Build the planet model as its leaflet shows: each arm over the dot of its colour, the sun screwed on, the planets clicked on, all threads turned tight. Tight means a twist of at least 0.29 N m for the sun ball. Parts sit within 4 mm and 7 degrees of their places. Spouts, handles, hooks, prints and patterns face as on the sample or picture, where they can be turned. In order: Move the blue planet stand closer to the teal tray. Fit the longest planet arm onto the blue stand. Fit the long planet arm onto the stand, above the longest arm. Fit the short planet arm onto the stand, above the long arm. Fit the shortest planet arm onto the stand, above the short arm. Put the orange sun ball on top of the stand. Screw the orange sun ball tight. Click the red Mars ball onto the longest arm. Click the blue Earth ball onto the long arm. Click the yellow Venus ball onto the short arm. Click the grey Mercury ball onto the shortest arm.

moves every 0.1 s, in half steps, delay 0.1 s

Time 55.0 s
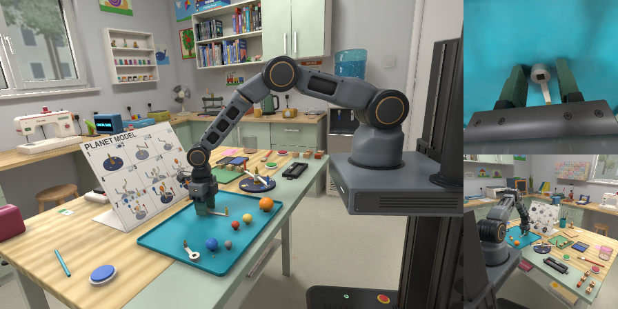C516 R471604450500600499541501591043e535499449

R500500500500500500460
R500498500500500500460
hold
R500500500500500500460
hold
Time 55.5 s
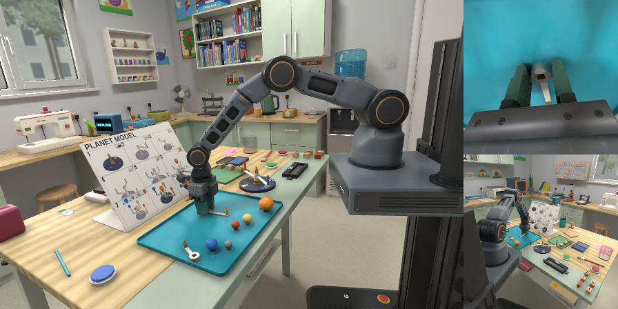C516 R471604450500600499541501591027e535499449

hold
hold
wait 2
R507478507500508500500
R515456515500520500500
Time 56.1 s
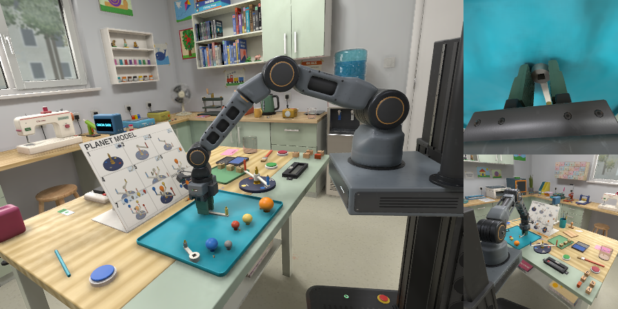C516 R472603450501600499543501590024e536498449

R527446531500540500500
R538454544500556500500
R546462550500566500500
R547466553500568500500
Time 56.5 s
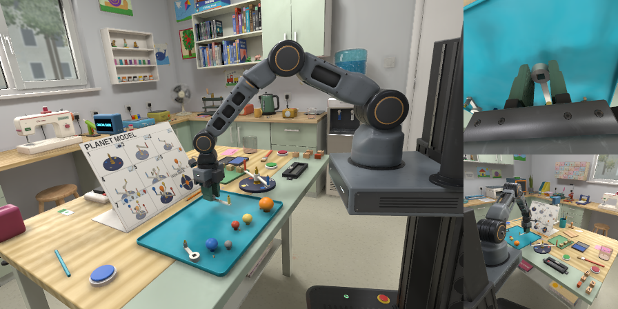C516 R478593457500600499568501573024e540489452

R547470553500568500500
R549472553500570498500
R549474553500570498500
R549476553500570498500
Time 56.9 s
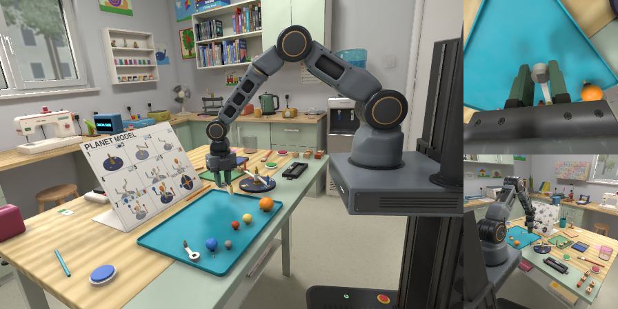C516 R488587468500600499595500531024e547480458

R547478553500570500500
R547480553500570500500
R547480553500568500500
R549482553500568498500
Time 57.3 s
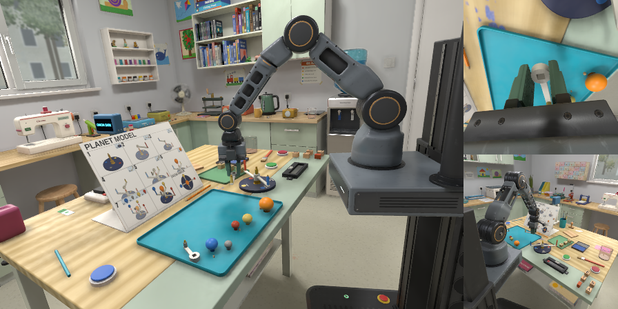C516 R498583479499600499598500481024e554473463

R549484553500570498500
R547486553500570500500
R547488553502570500500
R547492553502568500500
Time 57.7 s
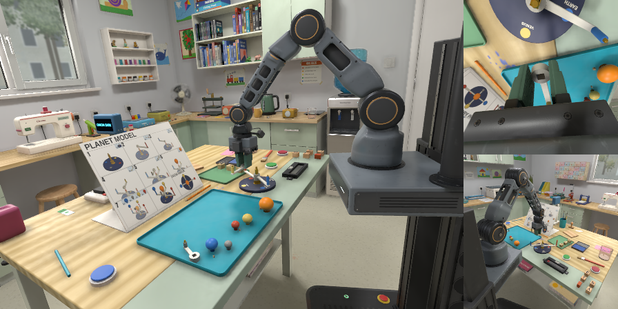C516 R508580490499600499577500436024e561469467

R546496550500564500500
R540500544500558500500
R531508533500546498500
R520514522500530498500
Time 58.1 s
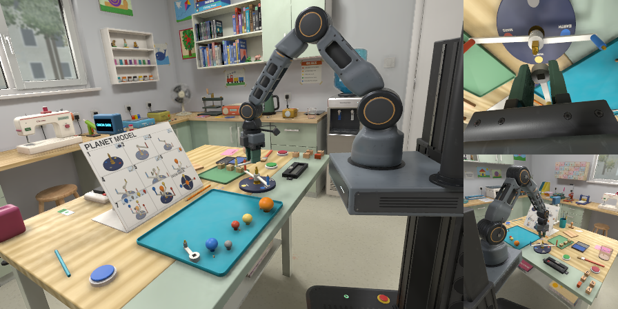C516 R517579500499600499541500409024e566466472

R511512513500514500500
R504508504500506500500
hold
hold
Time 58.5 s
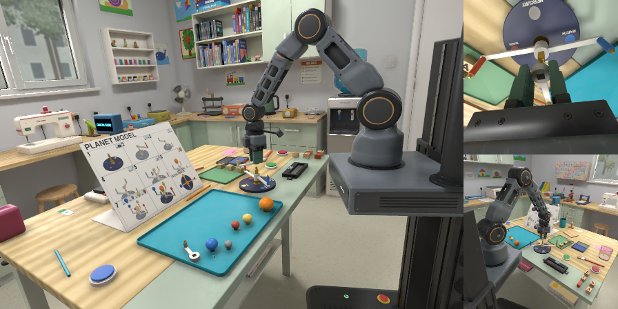C516 R519581502500600499531500405024e566467474

R500500500
hold
hold
R500506500500498500500
R500514500
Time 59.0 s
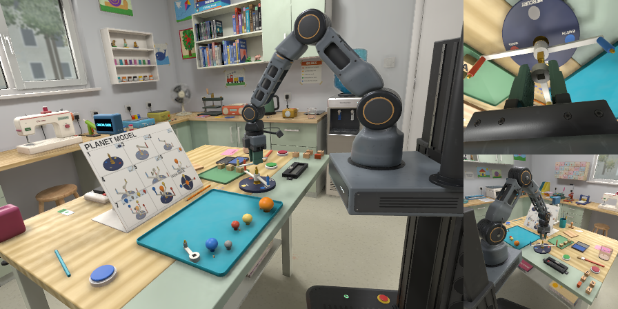C516 R519581502500600499532500405024e566467474

R500520500
R500522500
R500524500
R500524500
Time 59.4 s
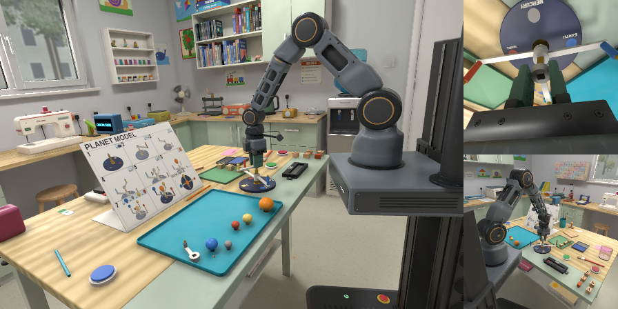C516 R519586502500600499532500405024e564469475

R500528500
R500532500
R500524500
R500514500
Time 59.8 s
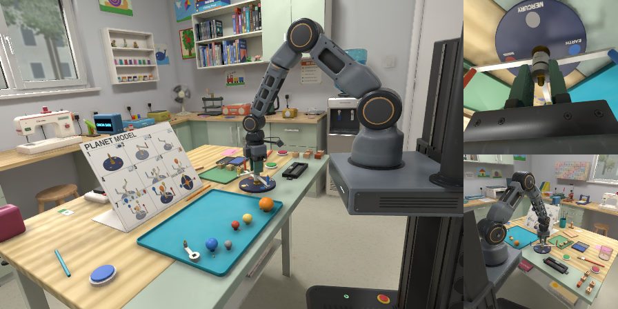C516 R519592502500600499532500405024e561473477

hold
R500502500
hold
hold
R500502500500500500513
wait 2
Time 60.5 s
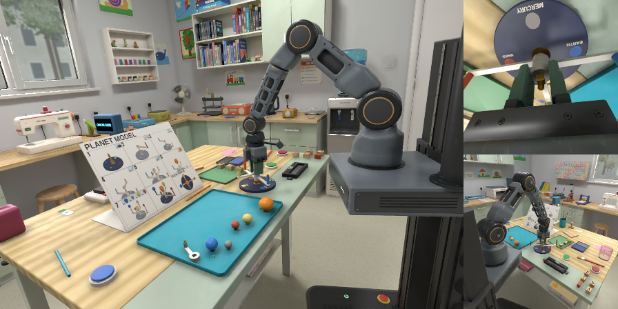C516 R519593502500600500532500405024e560473477

R500502500
hold
hold
R500486500
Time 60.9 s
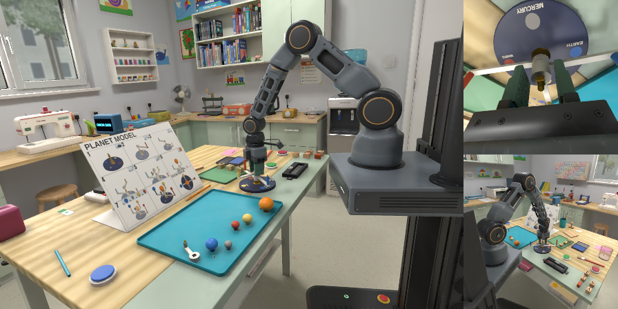C516 R519593502500600500532500405037e560474477

R500460498500498500500
R493444483500484500500
R482446460500462500500
R473460441500442500505
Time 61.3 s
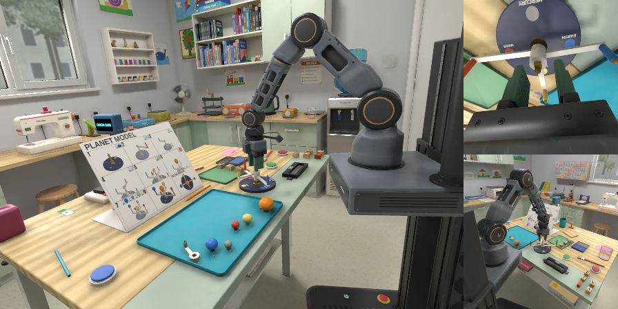C516 R518585500499600500540500408037e563470475

R470472433500434500500
R470484433500432500500
R470492433500432500500
R468494433500432500500
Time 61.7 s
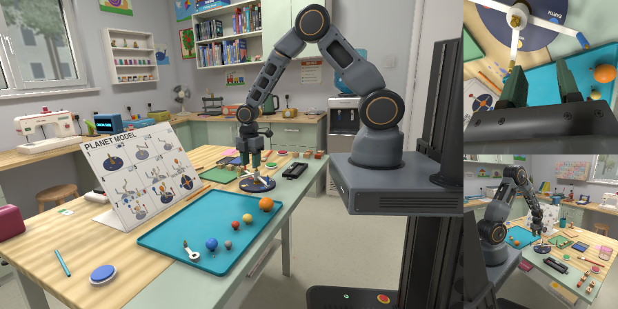C516 R511579484500600500581500441042e564466465

R468496431500434500500
R470500431498434500500
R470502431498432500500
R470502433500432500500
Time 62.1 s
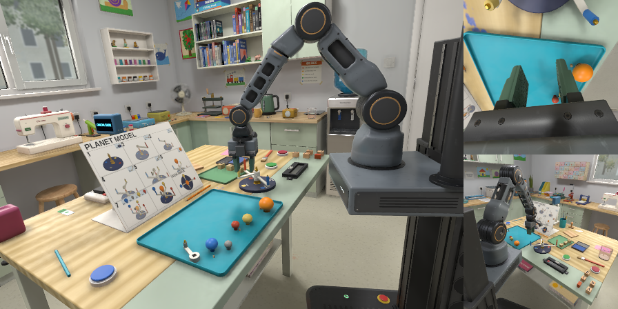C516 R506579472500600500598500480042e562466460

R470504433500432500500
R470506431500432500500
R468506431498434500500
R470508431498434500500
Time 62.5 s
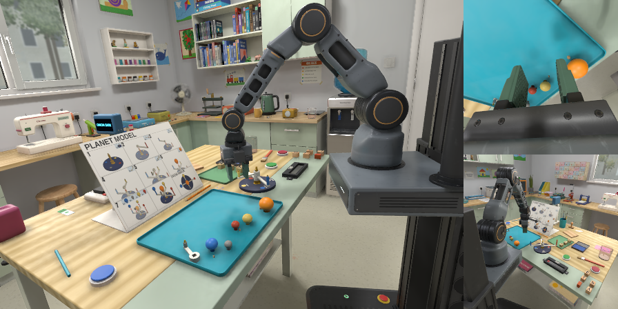C516 R499580455500600500594500535042e557469452

R470508433500432500500
R470508433500432500500
R468510431500432500500
R470512433500432500500
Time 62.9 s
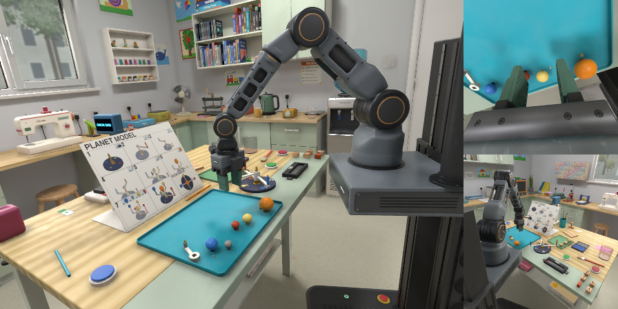C516 R493582443500600500570500571042e554472447

R470512433498432500500
R470512433498432500500
R470512431500434500500
R470514431500434502500
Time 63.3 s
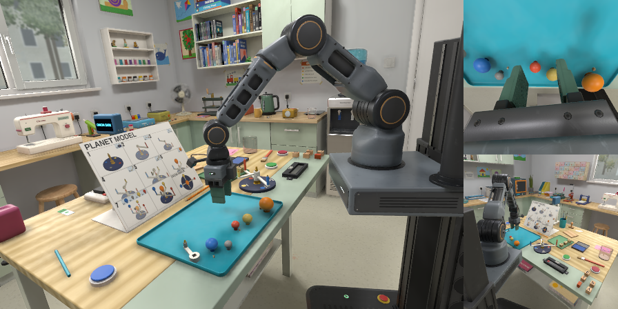C516 R486584427501600500522500598042e548479438

R470514431500432502500
R470516433500432500500
R468518433500432500500
R470520433498432500500
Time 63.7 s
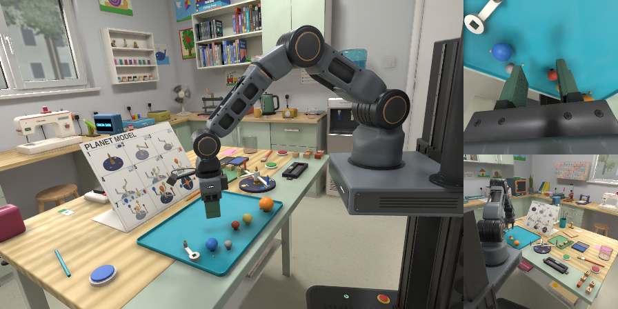C516 R481587414500600500479500598042e545484432

R470522433498432500500
R470524435500436500500
R472526437500440500500
R478526450500450502500
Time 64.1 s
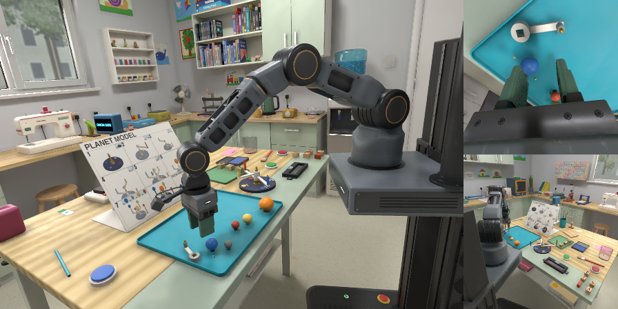C516 R474593399501600500432501574042e540498423

R485526465498464502500
R490522479498478500500
R495514491500490500500
hold
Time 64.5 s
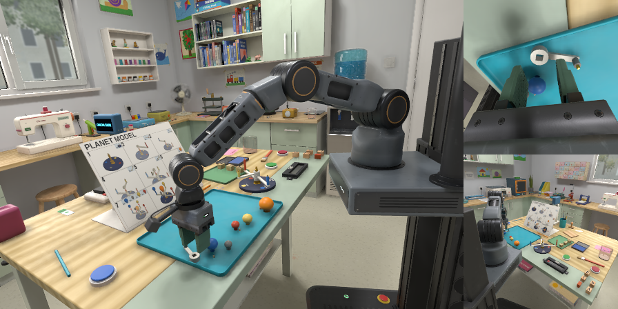C516 R471597393501600499420501560042e539504421

hold
R500500500
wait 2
R500512500
R500526500
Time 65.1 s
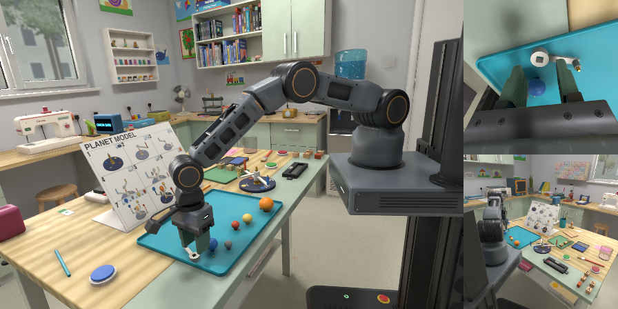C516 R471597393500600500420501560042e539504420

R500532500
R500524500
R500514502
hold
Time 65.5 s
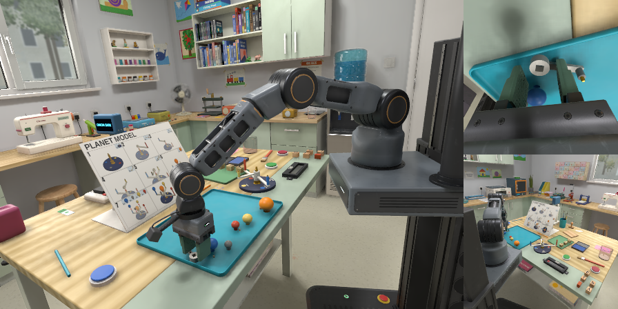C516 R471603393500600500420501560042e538508420

hold
R500500500500500500460
R500500500500500500460
R500500500500500500460
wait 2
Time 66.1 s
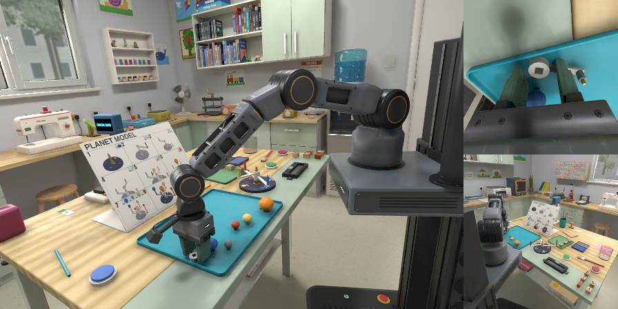C516 R471603393500600500420501560036e538509420

R500500500500500500464
hold
hold
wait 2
R503476506500504500500
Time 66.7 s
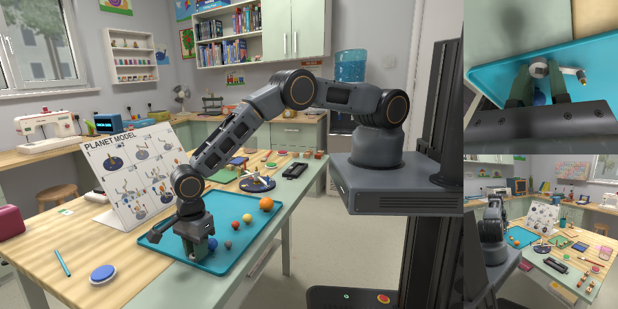C516 R471603393500600500420500560024e538509420

R509452517500508500500
R520436544500522500500
R534438573500534500500
R544444594500544500500
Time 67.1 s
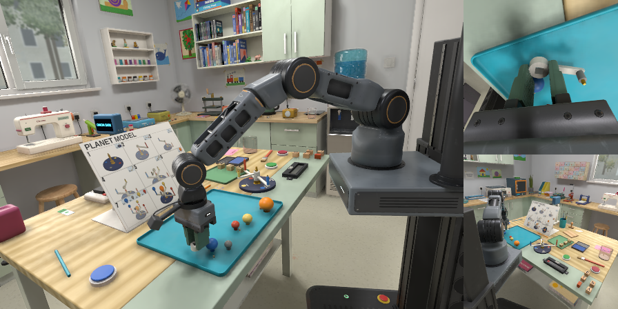C516 R473596398500600500425500566024e540500423

R549454607500550500500
R552464611500552498500
R552468611500554498500
R554472613500554498500
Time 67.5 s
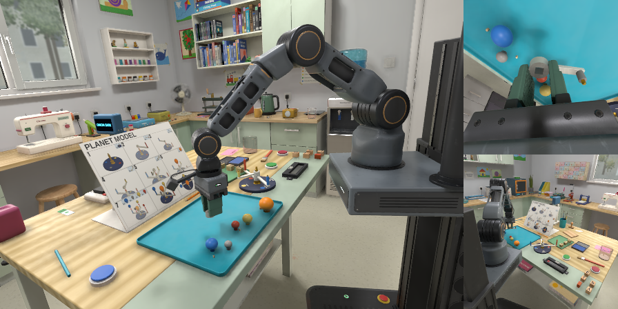C516 R483586419500600499451501587024e547482434

R554476615500554498500
R554480615502554500500
R552482615502554500500
R554484615500554498500
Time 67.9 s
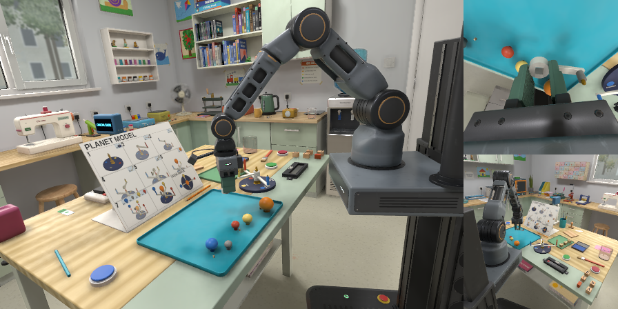C516 R495580445500600499493501600024e556470448

R554486615500556498500
R554488615500556498500
R554492617502554500500
R554496617502554500500
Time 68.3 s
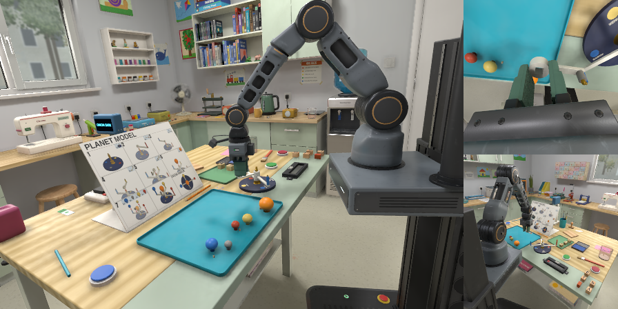C516 R505577466500600499528501596024e562466456

R554500615502554498500
R549506607500552498500
R543512596500546500500
R532518571500534500500
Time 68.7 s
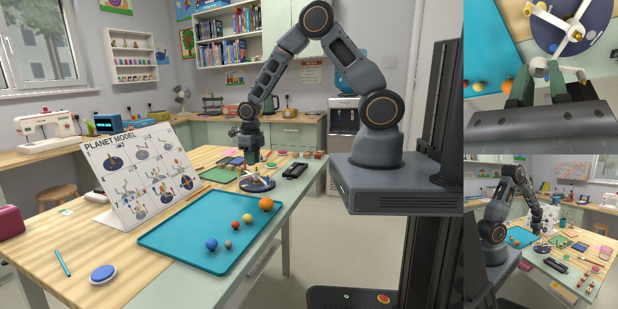C516 R517578492500600499565501576024e568465469

R520518544502520500500
R508514521502510498500
R503510508
hold
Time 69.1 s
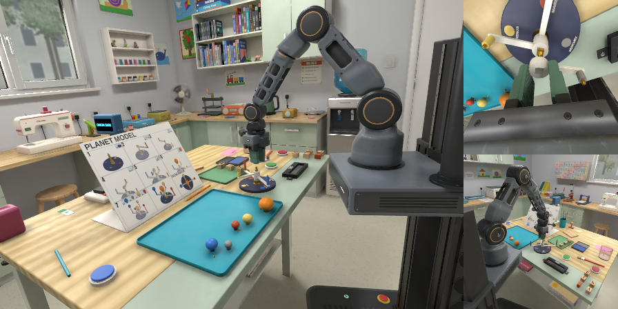C516 R521581500500600499574500567024e567466472

hold
hold
R498506500500504500500
R498514500500506502500
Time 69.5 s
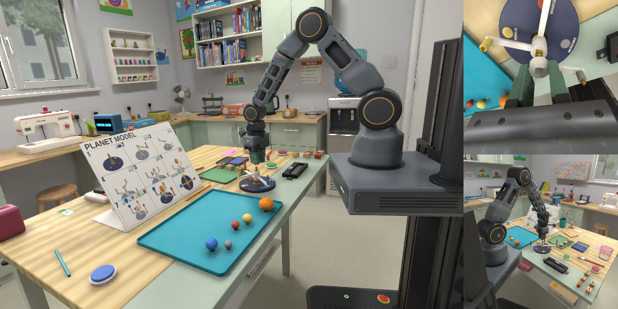C516 R521581500500600500575500566024e567467473

R498520500
R500522500500502500500
R500522500
R500522500
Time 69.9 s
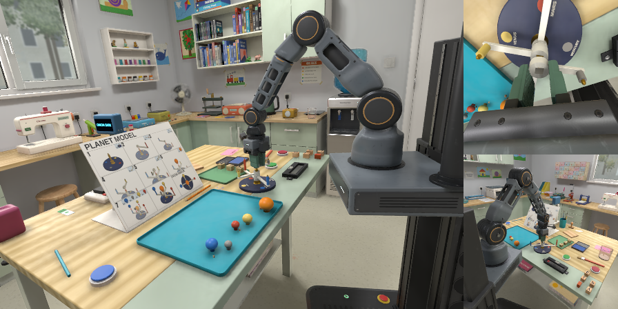C516 R520585500500600499577500564024e565468474

R500516500
R500510500
R500508500
R500508500
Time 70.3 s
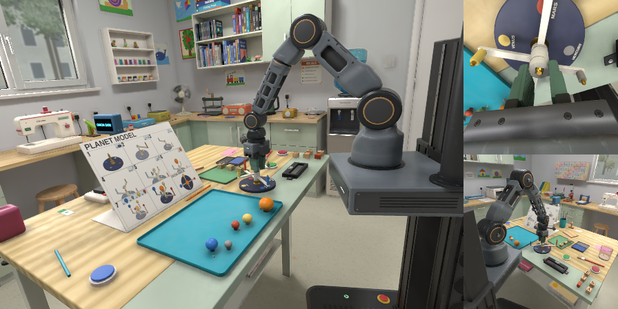C516 R520589500500600500577500564024e563470475

R500506500
hold
hold
R500502500500500500513
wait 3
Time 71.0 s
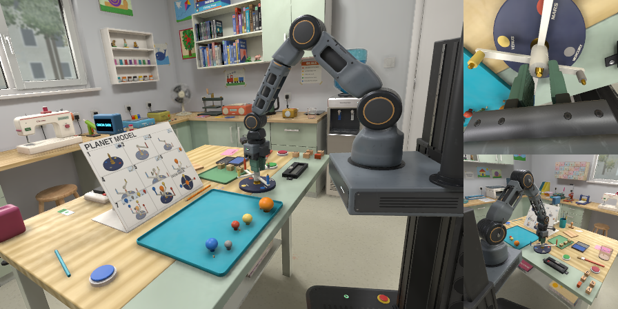C516 R520589500500600500577500564024e563471475

hold
hold
R501488494
R499470484500498500500
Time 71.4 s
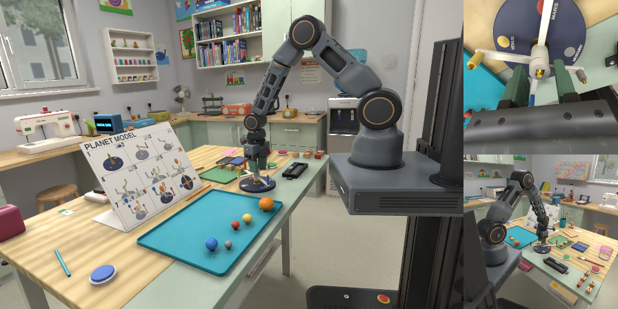C516 R520590500500600500577500564037e562471475

R500458456500494500527
R501462418500488500500
R502474388500484500500
R503486376500482500500
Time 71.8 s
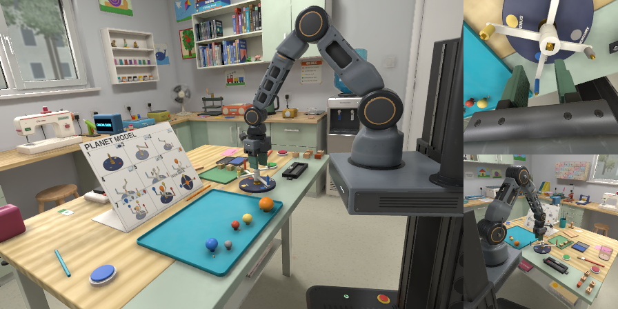C516 R521583491500600500574500567043e566465469

R504496372498482500500
R502508372498482500500
R503522378500484500500
R502534392500484500500
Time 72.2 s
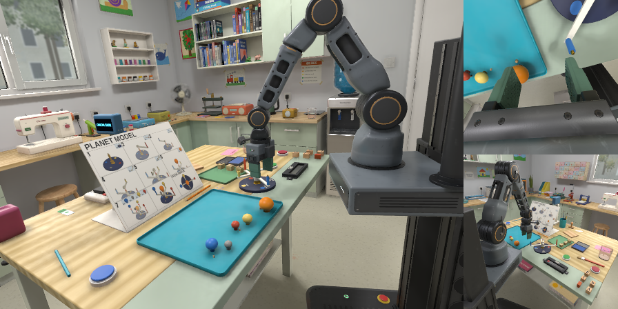C516 R521581465500600500565500576064e568462456

R501542418498488500500
R501542450
R500534478498498500500
R501520494
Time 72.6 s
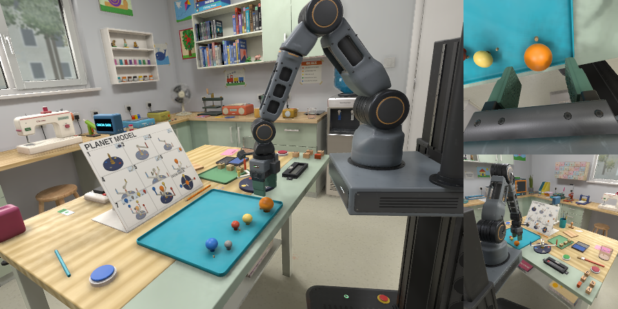C516 R522589448500600500558500581064e562465448

R500508498
hold
hold
hold
R500514502
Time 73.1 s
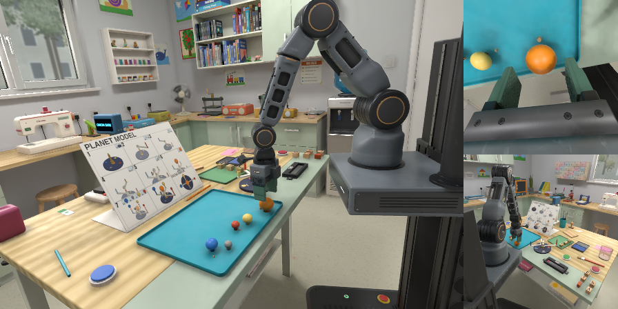C516 R522592447500600500558500581064e560466447

R500528502
R500534500
R500532500
R500530500
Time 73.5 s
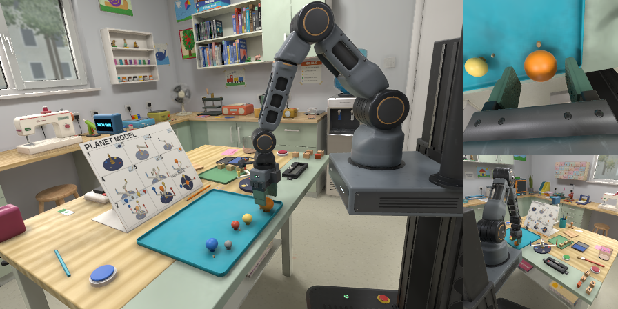C516 R522596447500600500558500581064e557469447

R500528500
R500516500
hold
hold
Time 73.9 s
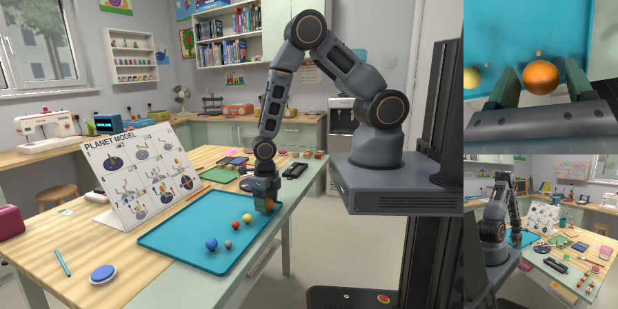C516 R522602447500600500558500581064e553473447

R500500500500498500460
R500500500500498500460
R500500500500500500460
hold
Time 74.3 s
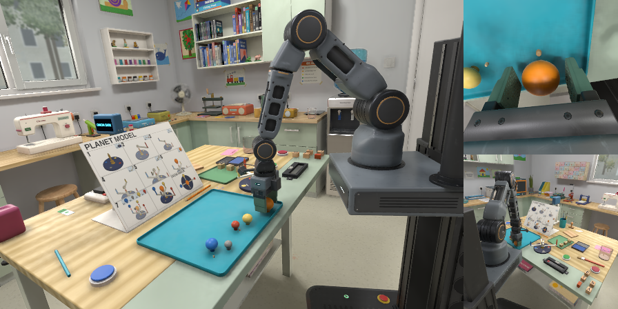C516 R522602447500600500557500582062e553473447

R500500500500500500460
R500500500500500500460
R500500500500500500490
R500500500500500500490
R500500500500500500490
hold
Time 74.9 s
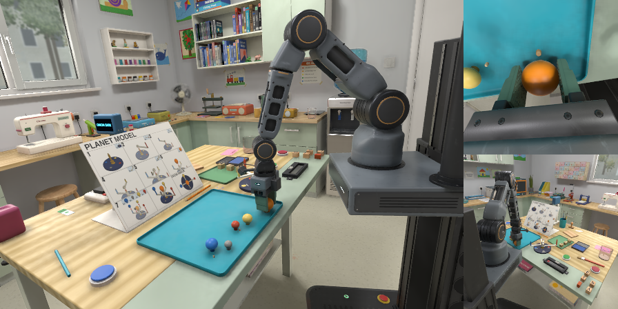C516 R522602447500600500558500582045e553473447

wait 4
R499474506
R498446518
R497426550500502500500
R496424584
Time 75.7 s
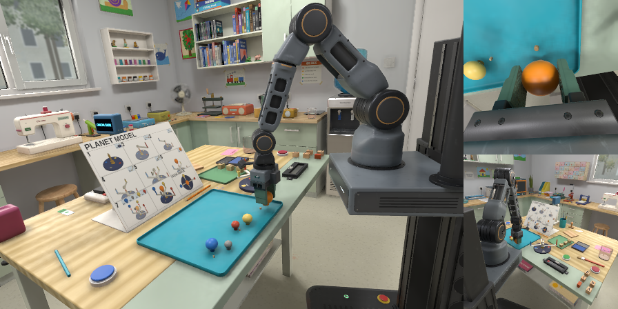C516 R522594449500600499558500582045e557469448

R496430610500504500500
R495442622502504500500
R494456628502504500500
R492466632502504498500
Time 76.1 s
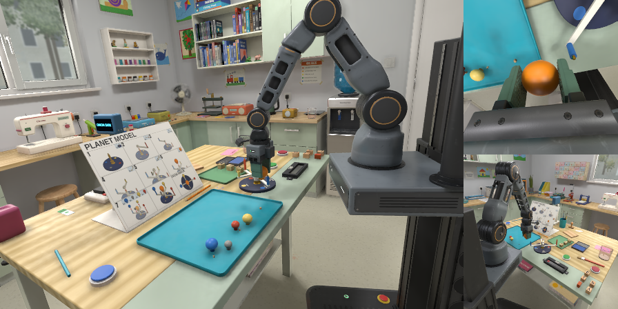C516 R521581472499600499560501580045e567462458

R492476628500504500500
R495488616500504500500
R496504588
R497512558
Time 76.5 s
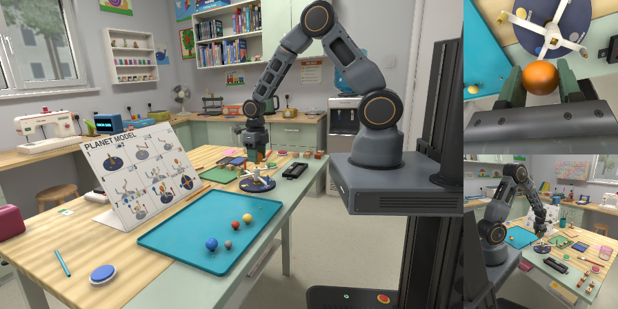C516 R519576497499600499562502578045e569463469

R497514528
R499508510502502500500
R500504502
hold
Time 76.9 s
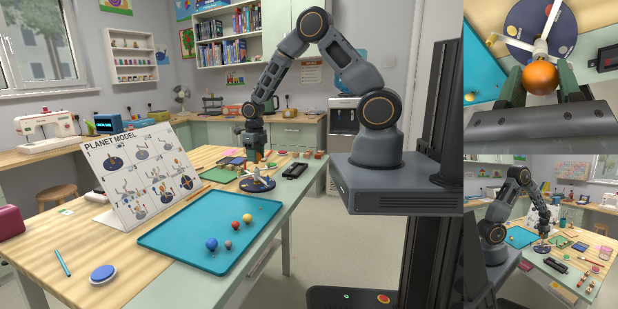C516 R519579502500600499563501578045e568466473

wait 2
R500502498
R500508498
R500512500
R500512500
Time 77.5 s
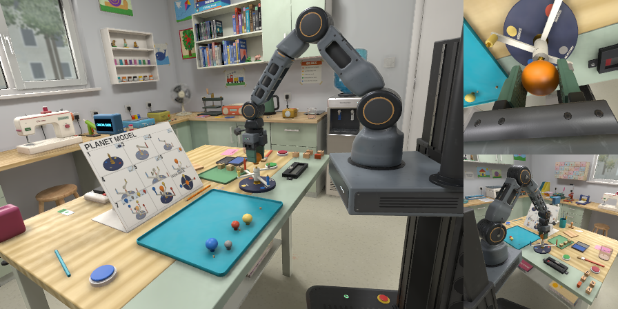C516 R519580502500600499563501578045e567467473

R500512500
R500512500
R500510500
R500506500
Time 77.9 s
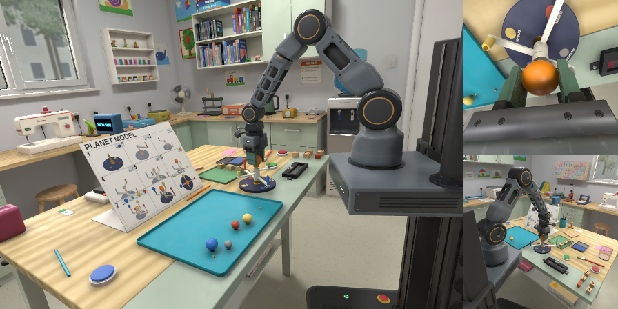C516 R519582502500600499563501578045e566468474

R500506500
R500506500
R500500500
hold
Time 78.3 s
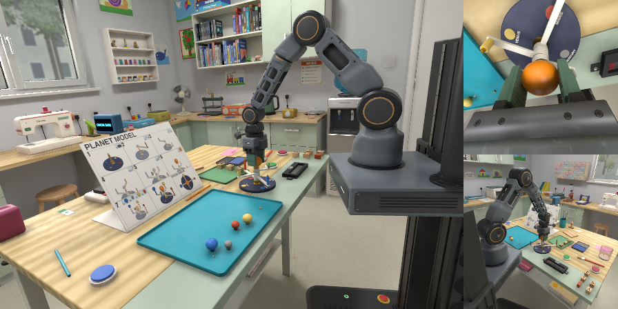C516 R519583502500600500563501578045e565468474

hold
hold
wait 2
R500500500500544500500
R500500500500588500500
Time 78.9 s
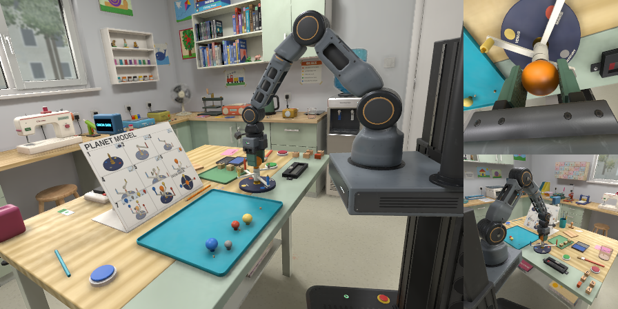C516 R519583502500600500565501576045e565468474

R500500500500608500500
R500500500500608500500
R500500500500608500500
R500500500500610500500
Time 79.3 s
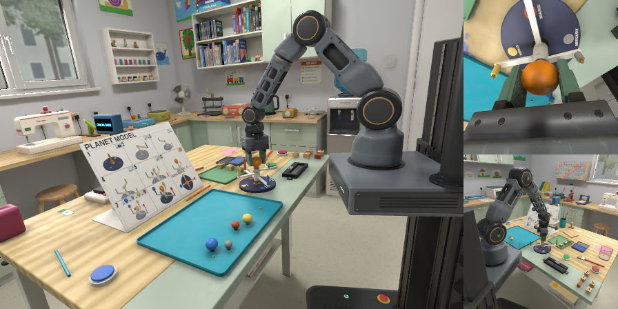C516 R519583502500600500598500520044e565468474

R500500500500610500500
R500500500500610500500
R500500500500610500500
R500500500500610500500
